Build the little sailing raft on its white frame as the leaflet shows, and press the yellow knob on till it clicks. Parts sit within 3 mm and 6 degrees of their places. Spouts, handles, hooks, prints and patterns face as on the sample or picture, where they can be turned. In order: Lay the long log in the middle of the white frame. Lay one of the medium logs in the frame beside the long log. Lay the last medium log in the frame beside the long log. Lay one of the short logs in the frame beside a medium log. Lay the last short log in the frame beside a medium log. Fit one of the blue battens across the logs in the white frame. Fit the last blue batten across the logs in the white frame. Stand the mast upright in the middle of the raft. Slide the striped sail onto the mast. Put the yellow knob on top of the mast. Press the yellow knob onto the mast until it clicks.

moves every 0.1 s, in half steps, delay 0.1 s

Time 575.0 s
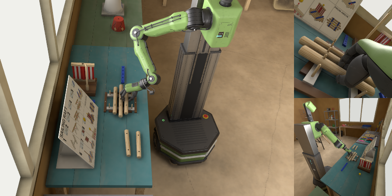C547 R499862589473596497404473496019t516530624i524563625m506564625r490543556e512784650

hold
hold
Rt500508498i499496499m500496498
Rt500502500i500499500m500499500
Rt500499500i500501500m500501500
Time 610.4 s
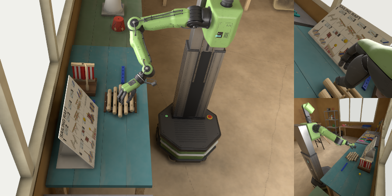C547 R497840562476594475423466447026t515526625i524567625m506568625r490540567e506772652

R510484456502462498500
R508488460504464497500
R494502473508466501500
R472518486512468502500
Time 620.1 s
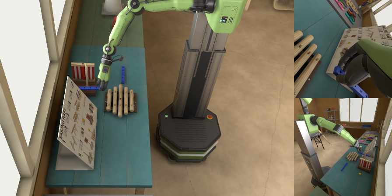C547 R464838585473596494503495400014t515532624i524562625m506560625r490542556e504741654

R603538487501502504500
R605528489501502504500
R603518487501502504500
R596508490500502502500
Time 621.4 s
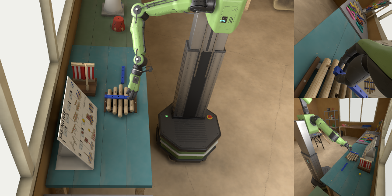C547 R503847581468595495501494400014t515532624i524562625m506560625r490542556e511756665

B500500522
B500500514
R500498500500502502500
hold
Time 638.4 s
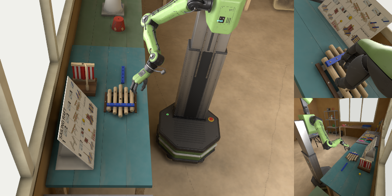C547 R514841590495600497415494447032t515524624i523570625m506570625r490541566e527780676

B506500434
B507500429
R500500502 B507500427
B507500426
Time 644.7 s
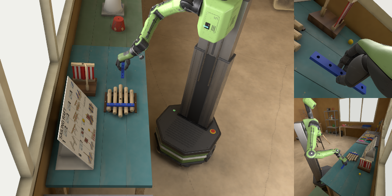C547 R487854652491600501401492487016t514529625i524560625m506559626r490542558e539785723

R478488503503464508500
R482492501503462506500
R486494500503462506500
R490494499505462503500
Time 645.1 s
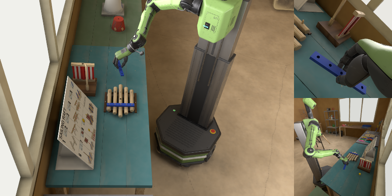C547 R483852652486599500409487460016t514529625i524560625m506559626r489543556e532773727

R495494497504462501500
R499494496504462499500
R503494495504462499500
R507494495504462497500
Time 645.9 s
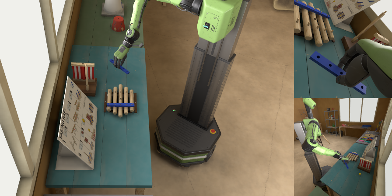C547 R484850651488599498443491418016t514529625i524560625m506559626r489543556e519755724

R524496497505462491500
R526496498505464489500
R528496498505466489500
R524498499503472492500
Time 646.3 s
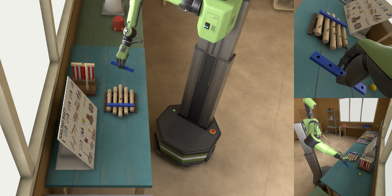C547 R490849650495600499471497404016t514529625i524560625m506559626r489543556e512744717

R518498501503480493500
R510498501501488494500
R504498499
hold
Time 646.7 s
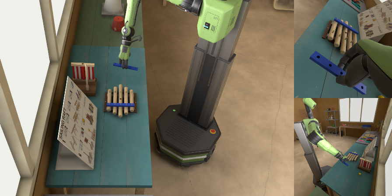C547 R493848650500600500483500401016t514529625i524560625m506559626r489543556e510741714

hold
R502498500500498502500
R502498498501494504500
R502498498501492504500
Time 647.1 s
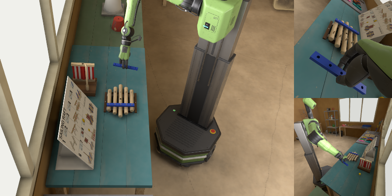C547 R494848650500600500485500401016t514529625i524560625m506559626r489543556e509741714

R502498498500494502500
R502500498500496500500
hold
hold
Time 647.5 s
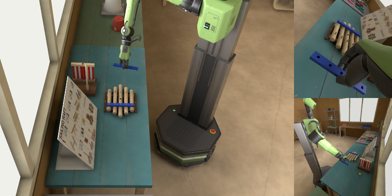C547 R494848649498600500489500401016t514529625i524560625m506559626r489543556e509741714

hold
B504500505
Rt500514496 B514500519
B527501537
R497500490 B537502551
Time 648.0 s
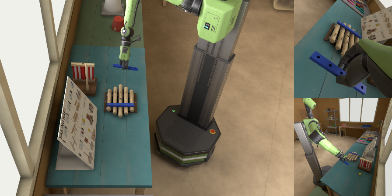C547 R493848645498600499491499400016t514529625i523560625m506559626r489543556e507741709

B541502555
B538502549
B528501537
B514500519
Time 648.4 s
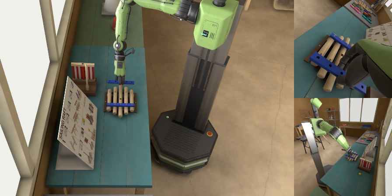C547 R488848608499600500507500400016t514529625i523560625m506559626r489543556e492741675

R503498510
hold
R501500504
hold
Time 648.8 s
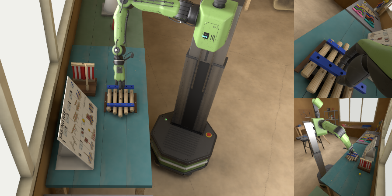C547 R489848602498600499510500401016t514529625i523560625m506559626r489543556e490741668

hold
hold
hold
hold
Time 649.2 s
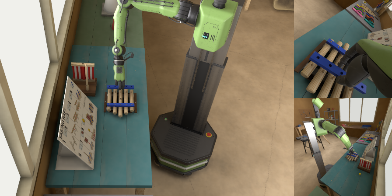C547 R489848602498600500510500401016t514529625i523560625m506559626r489543556e490741668

R502500500498502500500
hold
R502500500498502500500
hold
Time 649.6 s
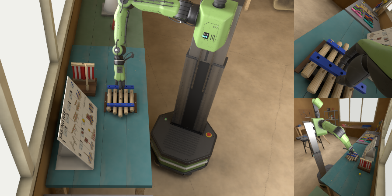C547 R489848602498600499509499400016t514529625i523560625m506559626r489543556e491741669

hold
Rt502514497
hold
hold
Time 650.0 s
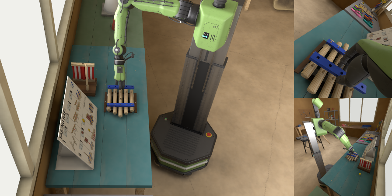C547 R489848602498600498509498400016t514529625i523560625m506559626r489543556e491742669

hold
R500498498
R500498498502502500500
hold
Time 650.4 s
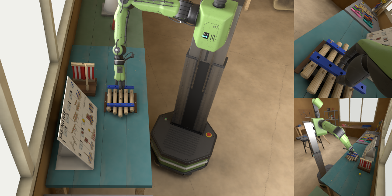C547 R489848601498600499508499400016t514529625i523560625m506559626r489543556e491742669

hold
hold
R500498500500498500500
hold
R500498498502498502500
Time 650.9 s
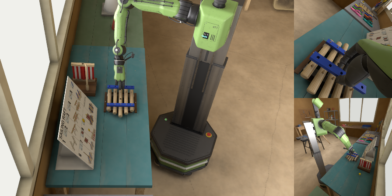C547 R489848601499600499509499400016t514529625i523560625m506559626r489543556e490741668

hold
R502500500
hold
hold
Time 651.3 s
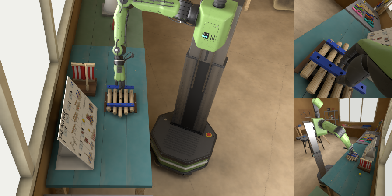C547 R489848601498600500509500400016t514529625i523560625m506559626r489543556e490740667

hold
R500510500e500510500
R500526500e500528500
R500540500e500540500
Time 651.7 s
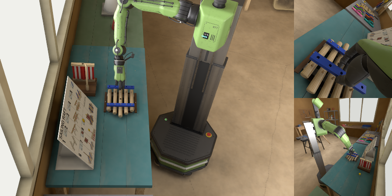C547 R489849601498600500509500400016t514529625i523560625m506559626r489543556e490743668

R500542498e500542498
R500534498e500534498
R502516498e500518500
hold
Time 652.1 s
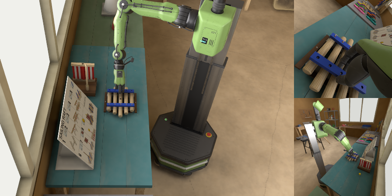C547 R489857601498600500509500400016t514529625i523560625m506559626r489543556e490750667

hold
R500500500
hold
Rt501513497i499495499m500494498
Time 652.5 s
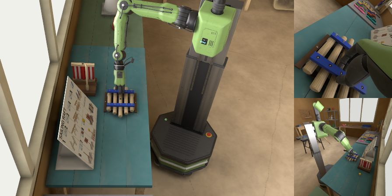C547 R489857601498600500509500400016t514529625i523560625m506559626r489543556e490750667

Rt500505499i500498500m500497499
Rt500499500i500501500m500501500
Rt500498500i500502500m500502500
Rt500497500i500503500m500503500
Rt500496500i500504500m500504500
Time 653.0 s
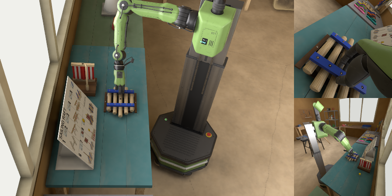C547 R489857601498600500509500400019t514527625i524561626m506560626r489543556e490750667

Rt501494499i500508499m500509499r500499504
Rt501498499r500498506
Ri500504500r501498507
Rr500499505
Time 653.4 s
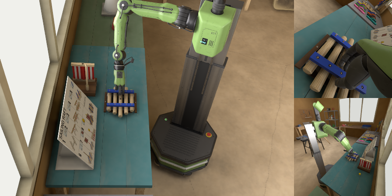C547 R489857601498600500509500400032t515522625i524569625m506569625r490541561e490750667

Rt500501500r500500504
hold
Rt500501500
hold
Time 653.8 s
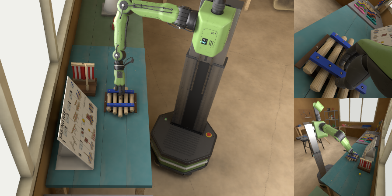C547 R489857601498600500509500400032t515524624i524570626m506570625r490541566e490750667

hold
R500496500
R500486500e500486500
R500470500e500470500
R502460500e500462500
R502462500e500464502
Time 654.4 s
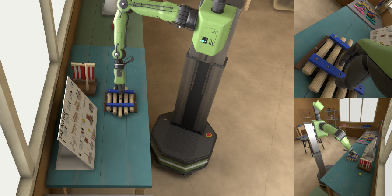C547 R489854601498600500509500400031t515524624i524570626m506570625r490541566e490747667

R500476502e500478502
Re500492500
R500502500
hold
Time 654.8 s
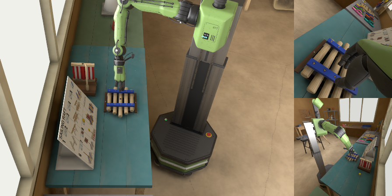C547 R489849601498600500509500400031t515524624i524570626m506570625r490541566e490741667

hold
hold
R501502504
R498506512500502498500
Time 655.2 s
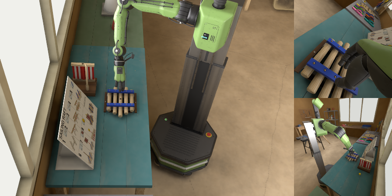C547 R489849601498600500510500400031t515524624i524570626m506570625r490541566e490742667

R497514523
R498518527500504498500
R497514523502504498500
R498510514
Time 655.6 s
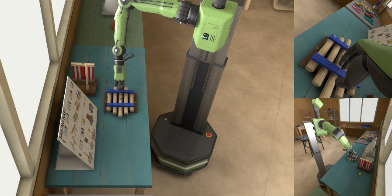C547 R488852607500600500507500400031t515524624i524570626m506570625r490541566e492744671

R501504506500502500500
hold
R500500500500500500500
hold
hold
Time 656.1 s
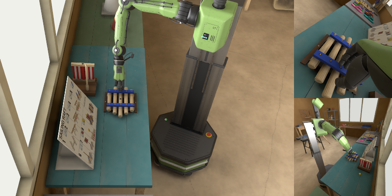C547 R488853608500600500506500400031t515524624i524570626m506570625r490541566e492745672

R500508500e500508500
R500520500e500520500
R500526500e500528500
R500520500e500520500
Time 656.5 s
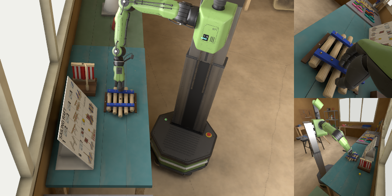C547 R488855607500600500506500400031t515524624i523569625m506569625r490541566e492747672

Ri501503501m500501501
Ri501505502
Ri501507502m500504502
Ri501508503
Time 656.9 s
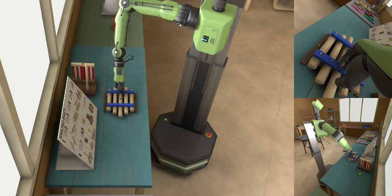C547 R489856606500600498507498400027t515524624i523565624m506567624r490541566e492749672

Ri502509503m500505503
R497506508i502510503m500506503
R497494508i502511503e500484500
R499476508i502512503m500506503e500466498
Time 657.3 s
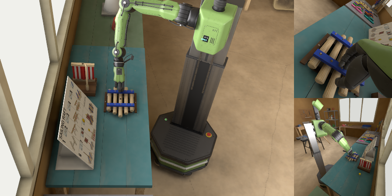C547 R488856607500600499506499400029t515524624i523566625m506569625r490541566e492749672

R501456504i501507501e497452494
R502444502i499497499m500498499e495446491
R503442504i499494498e497448490
R503446504i499494499e497452496
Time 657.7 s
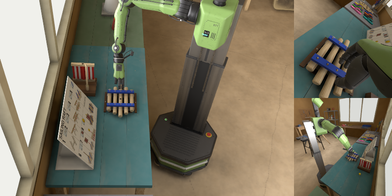C547 R488847607501600500507500400034t515524624i524574626m506572626r490541566e492740671

R501456504m500499499e503458504
R501472504i500499500e503474508
hold
hold
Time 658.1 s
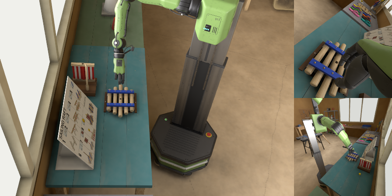C547 R488839608500600500506500400032t515524624i524570625m506570625r490541566e492731672

hold
hold
hold
R497502505501498506500t500503500i500498500m500499500
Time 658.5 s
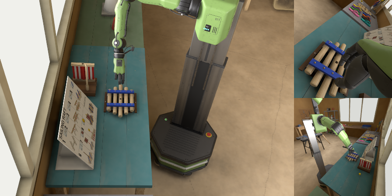C547 R488840607500600500506500400032t515524624i524570625m506570625r490541566e492732672

R491508509504496512500t501512498i499494499m500495499r500500498
R486514518507494519500t500505499i500497499m500498499r500499500
R479516525510492529500t500497500i500501500m500500501r500500501
R478516529511492533500
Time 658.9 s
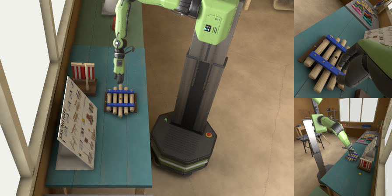C547 R485842610489599504510505401021t515531623i523566625m506567624r490540565e492732672

R477516534513490533500t500496501m500501501
R477514536517488532500
R477510536519488532500
R479508537521490531500
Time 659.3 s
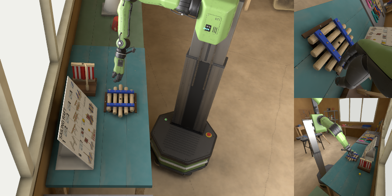C547 R478845619461591513515520403028t515525624i524568625m506569626r490541566e494735677

R481506539521490531500
R482504541522488529500
R482500543524488527500
R486498542526488527500
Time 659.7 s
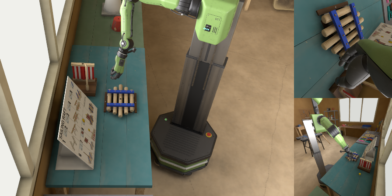C547 R474846627443579522517537409028t515525624i524568625m506569626r490541566e496737680

R488496542528488524500
R488492544529488522500
R490490546529490522500
R494490545531490520500
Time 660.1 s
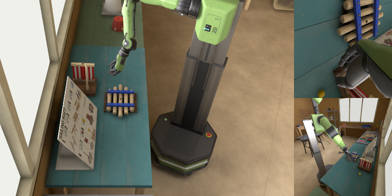C547 R470844637428562531516558420028t515525624i524568625m506569626r490541566e498738682

R494488545531490520500
R496484545533490518500
R498482545533490516500
R500482544534490513500
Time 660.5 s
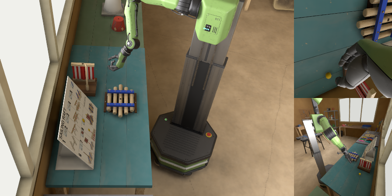C547 R469840647417543537512577438028t515525624i524568625m506569626r490541566e501741686

R502480544536490513500
R504478544536490511500
R506476542536492509500
R508476541536492509500
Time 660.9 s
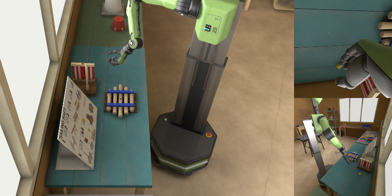C547 R469835657411525539508592461028t515525624i524568625m506569626r490541566e502741688

R510474539537494507500
R509474537537494507500
R511472537537494505500
R513470536539494503500
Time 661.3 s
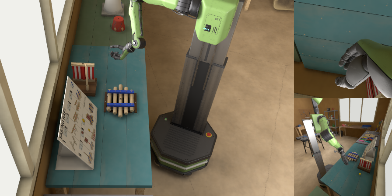C547 R471828667408507539505600492028t515525624i524568625m506569626r490541566e506743691

R515470534539496503500
R517470534536496501500
R517470532538496499500
R517470532538498499500
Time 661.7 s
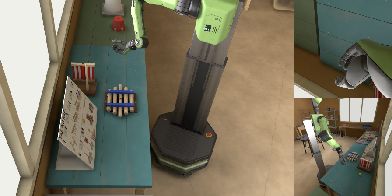C547 R474822673407498536504598517028t515525624i524568625m506569626r490541566e508744693

R518468530538500497500
R520466527538500497500
R522468527538500495500
R522468525535500493500
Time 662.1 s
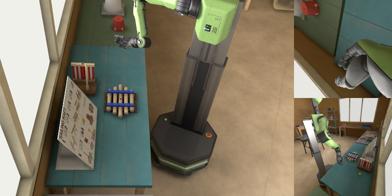C547 R478815679406490533507589545028t515525624i524568625m506569626r490541566e510746696

R519470521533500493500
R514478516525502494500
R510486511516502498500
R505492503
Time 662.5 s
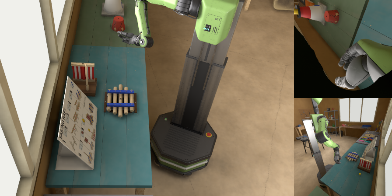C547 R482809684406488531511577563028t515525624i524568625m506569626r490541566e513747698

R502498500502500500500
hold
R500500500
hold
B502500506
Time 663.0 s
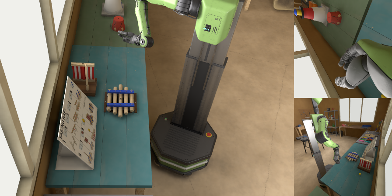C547 R482809684406488531512576564028t515525624i524568625m506569626r490541566e513747698

B507500516
B512500530
R497500492 B516501542
B520501553
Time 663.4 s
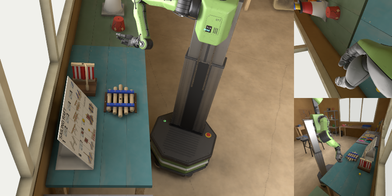C547 R478809670404488524507576565028t515525624i524568625m506569626r490541566e507747686

R499498494 B524501561
R502498498 B527502569
B530502577
B531503580
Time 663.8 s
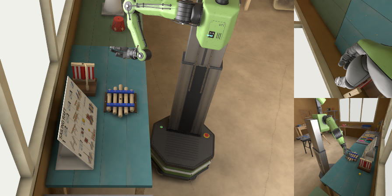C547 R472809637401488508496576565028t515525624i524568625m506569626r490541566e500747663

B532503581
R502498498 B532503580
B531503577
B529503573
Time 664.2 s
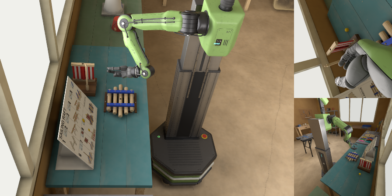C547 R474809583403488481479576562028t515525624i524568625m506569626r490541566e494747611

B527502567
B525502558
R501500504 B521502551
B517502540
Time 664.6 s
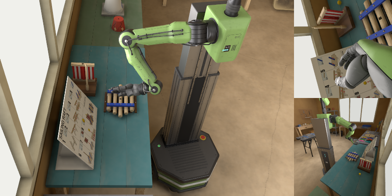C547 R484809547408488464468576557028t515525624i524568625m506569626r490541566e499747579

B512501528
R499498506 B507501516
R497500507
hold
